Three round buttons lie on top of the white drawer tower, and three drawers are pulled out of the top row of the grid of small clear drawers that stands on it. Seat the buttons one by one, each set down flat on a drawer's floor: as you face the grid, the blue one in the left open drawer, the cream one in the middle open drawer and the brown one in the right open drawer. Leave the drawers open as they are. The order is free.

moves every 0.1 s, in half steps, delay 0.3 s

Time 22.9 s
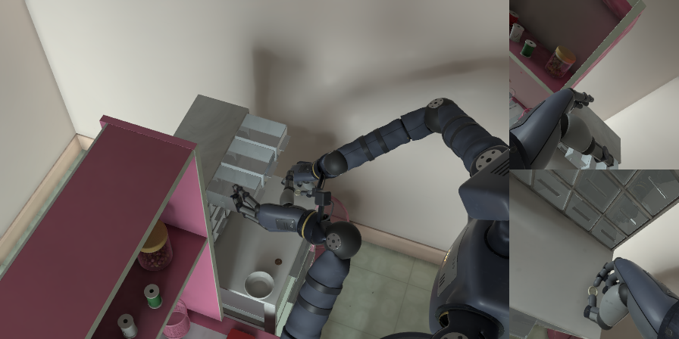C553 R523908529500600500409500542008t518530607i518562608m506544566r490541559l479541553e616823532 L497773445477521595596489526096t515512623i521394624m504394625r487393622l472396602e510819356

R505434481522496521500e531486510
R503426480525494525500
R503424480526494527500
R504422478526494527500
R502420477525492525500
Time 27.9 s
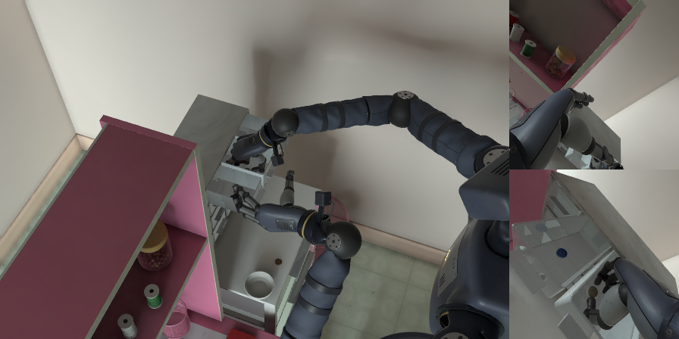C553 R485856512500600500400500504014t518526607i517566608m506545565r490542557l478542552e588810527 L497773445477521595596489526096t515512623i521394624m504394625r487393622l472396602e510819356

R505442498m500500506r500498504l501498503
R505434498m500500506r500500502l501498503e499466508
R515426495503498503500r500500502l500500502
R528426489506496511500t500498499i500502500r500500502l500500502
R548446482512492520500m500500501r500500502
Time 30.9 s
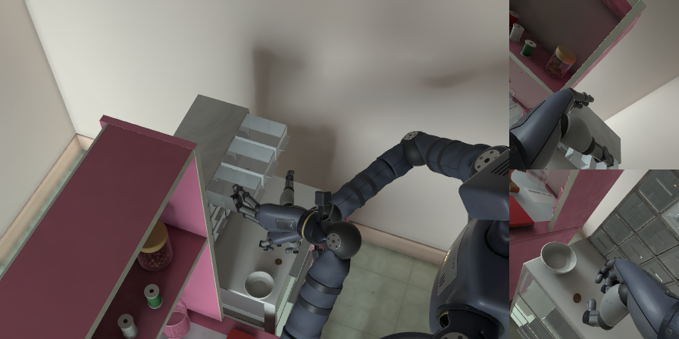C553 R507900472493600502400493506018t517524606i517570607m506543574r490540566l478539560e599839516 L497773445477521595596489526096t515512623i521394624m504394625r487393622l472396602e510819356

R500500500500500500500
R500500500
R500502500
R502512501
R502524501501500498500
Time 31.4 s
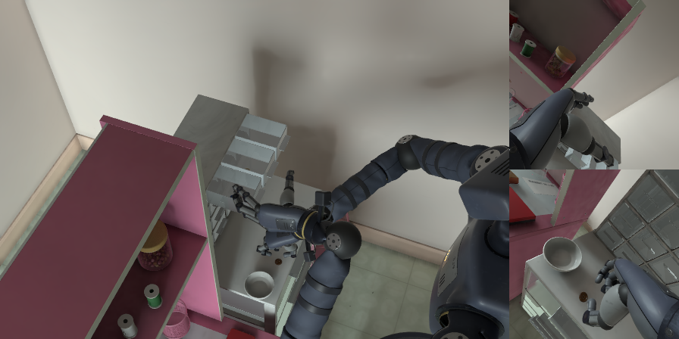C553 R506903471500600500400500508018t517524606i517570607m506543574r490540566l478539560e596840514 L497773445477521595596489526096t515512623i521394624m504394625r487393622l472396602e510819356

R501532503
R501536503e500508494
R501530503e500506496
R500520500e500506494
R500514500e502504494
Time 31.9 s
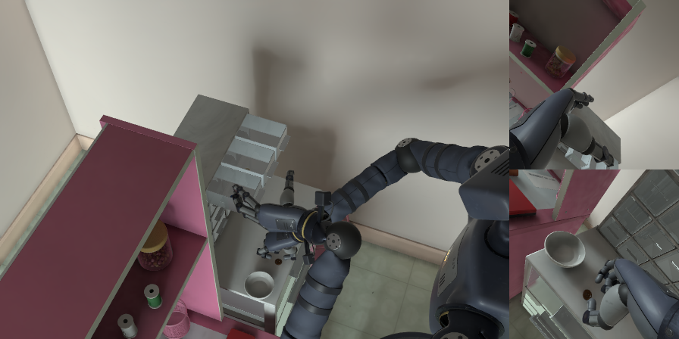C553 R506909472501600500400501508018t517524606i517570607m506543574r490540566l478539560e596841513 L497773445477521595596489526096t515512623i521394624m504394625r487393622l472396602e510819356

R500510500e501504496
R500506500e500502500
hold
hold
Rt501504500i500497501
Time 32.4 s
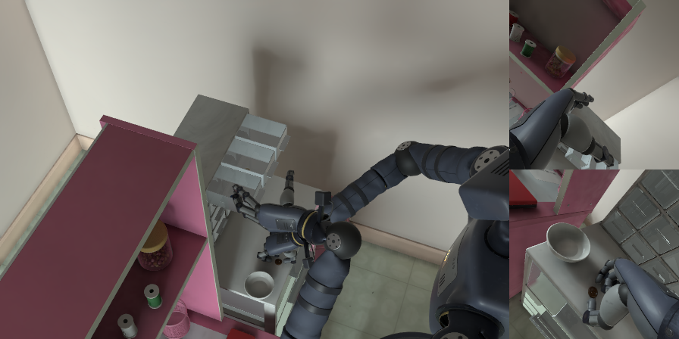C553 R506914472500600500400500508018t517524606i517570607m506543574r490540566l478539560e596843512 L497773445477521595596489526096t515512623i521394624m504394625r487393622l472396602e510819356

Rt501505500i501496501
Ri501496501
Ri500495500
Rt500502500i500495500
Rt500502500i500495500
Rt500503500i501496501
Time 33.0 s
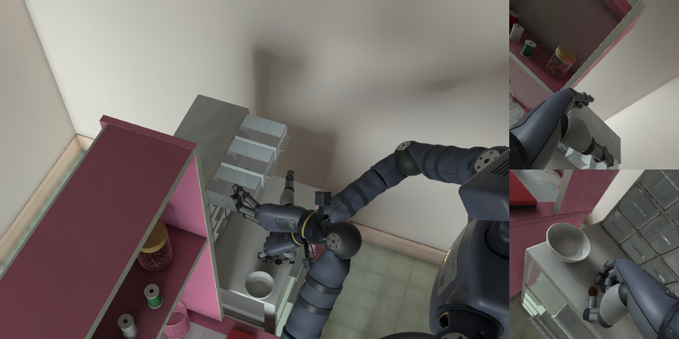C553 R506914472500600500400500508012t517528606i518566607m506543574r490540566l478539560e596843512 L497773445477521595596489526096t515512623i521394624m504394625r487393622l472396602e510819356

Rt500500499i500499499r500500499l501500499
Rt500502498i500497498m500500497r500500497l501500497
hold
R501500498t500504499i500496499m500500497r500500497l501500497
R501494498t500503499m500500497r500500497l501500497
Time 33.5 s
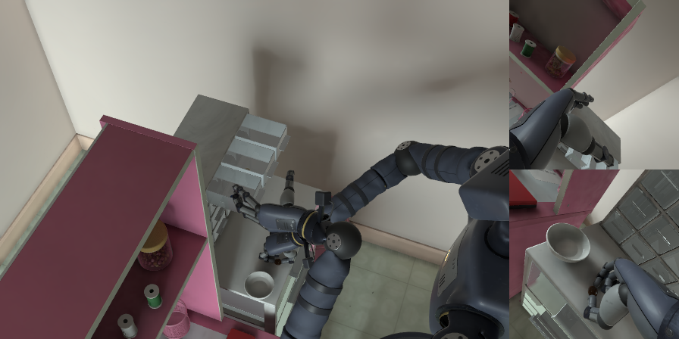C553 R506914472500600500400500508008t517529606i518562607m506544573r490540565l479539559e596843512 L497773445477521595596489526096t515512623i521394624m504394625r487393622l472396602e510819356

R500484500m500500497r500500497
R499472502m500500497r500500497l500500498
R500468500
R500480500i501495498m500500497r500501498l500501499
hold
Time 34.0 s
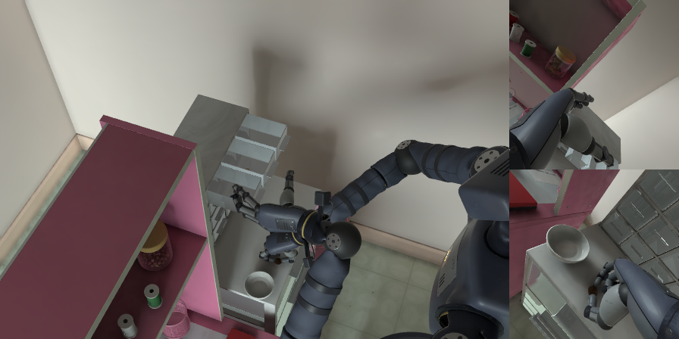C553 R506912472500600500400500508007t518530606i518562608m506544568r490540561l479539555e596842512 L497773445477521595596489526096t515512623i521394624m504394625r487393622l472396602e510819356

R498498499
Rm500501499r500501499l500501499
hold
hold
R504480506503498508500r499501499
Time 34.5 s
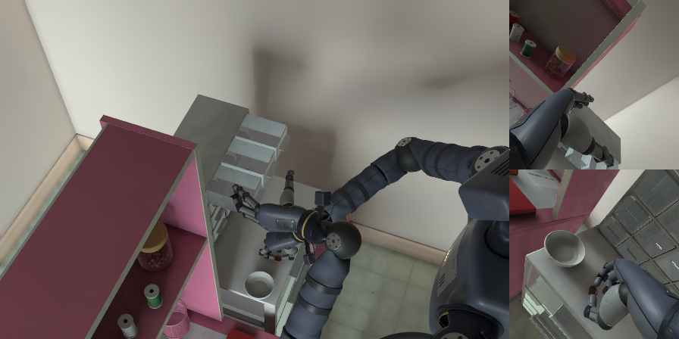C553 R506908472500600500400500508007t518530607i518562608m506544565r490540559l479540553e596841514 L497773445477521595596489526096t515512623i521394624m504394625r487393622l472396602e510819356

R511460511509496516500
R516446515514496520500
R517438517517496524500
R518430520518494526500e538482530
R518426520519492529500e540480530
R518426520521492529500e541482527
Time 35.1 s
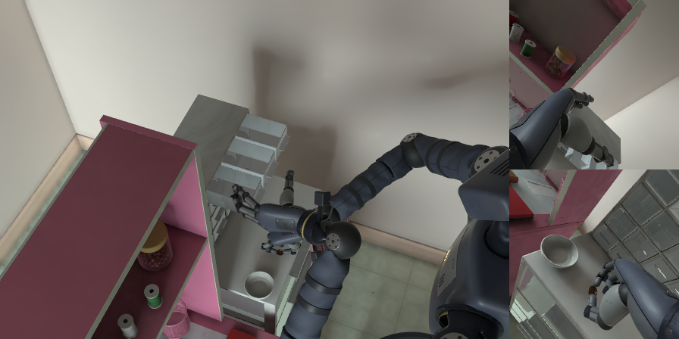C553 R508899475488599508401488505008t518530607i518562608m506545564r490542557l478541552e603839518 L497773445477521595596489526096t515512623i521394624m504394625r487393622l472396602e510819356

R519428522519494529500e539482526
R517422532517496522500
R518418543516498515500
R516416553512500507500
R514420559510502502500
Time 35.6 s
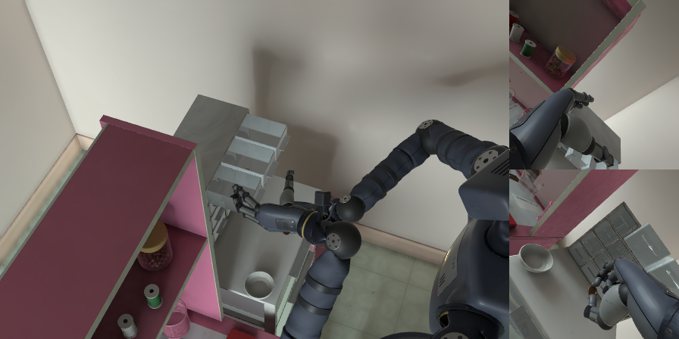C553 R512880480464590522407464495008t518530607i518562608m506545564r490542557l478541552e612835525 L497773445477521595596489526096t515512623i521394624m504394625r487393622l472396602e510819356

R513420561509504499500
R513418561507504498500e525434531
R513418561507504498500
R510420562508504497500
R500428566500504489500
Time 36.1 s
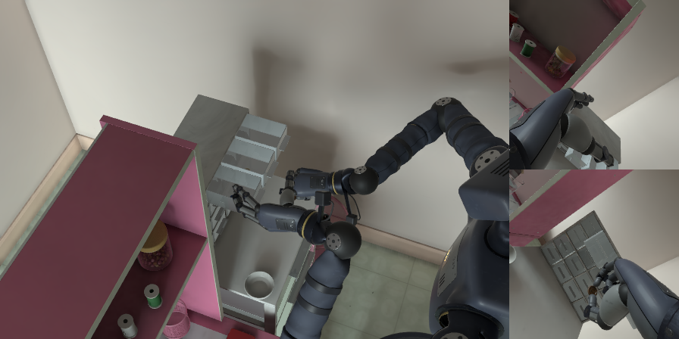C553 R516857495458585533409459491008t518530607i518562608m506545564r490542557l478541552e620822534 L497773445477521595596489526096t515512623i521394624m504394625r487393622l472396602e510819356

R486438574491504484500
R473448575485504479500
R464456572478504474500
R456468564474502473500
R451480556473502475500
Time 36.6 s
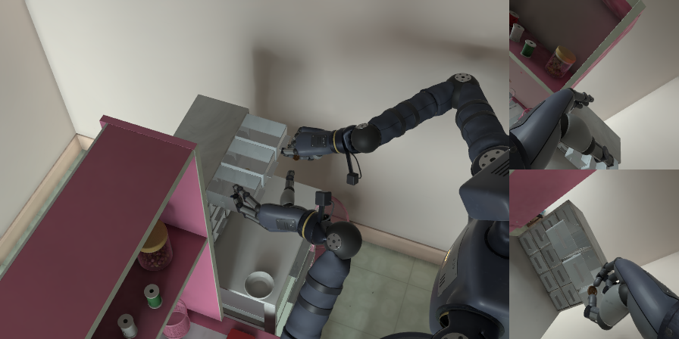C553 R517837513466587535406466494008t518530607i518562608m506545564r490542557l478541552e626806539 L497773445477521595596489526096t515512623i521394624m504394625r487393622l472396602e510819356

R445496543474502477500
R438512532474502479500
R442526523477502481500
R452534518482502485500e440502479
R472542513490502492500
